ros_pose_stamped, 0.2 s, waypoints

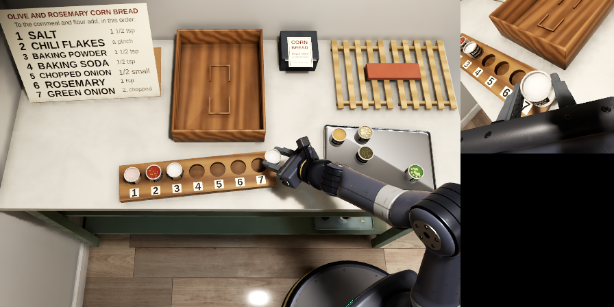R 605 36 107, 76 22 -62, 28 -96 0, 44. Base. Camera 319 375 1202, 31 -21 -93, -57 -82 0
pose: {position: {x: 0.6048, y: 0.0355, z: 0.1066}, orientation: {x: -0.890, y: -0.126, z: -0.434, w: 0.061}}
gripper: {position: 0.0436}
base: {forward: 0.0000, left: 0.0000, turn_left: 0.000}

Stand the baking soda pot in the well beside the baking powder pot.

pose: {position: {x: 0.6347, y: 0.0833, z: 0.1067}, orientation: {x: -0.882, y: -0.168, z: -0.432, w: 0.083}}
gripper: {position: 0.0338}
base: {forward: 0.0000, left: -0.0001, turn_left: 0.000}
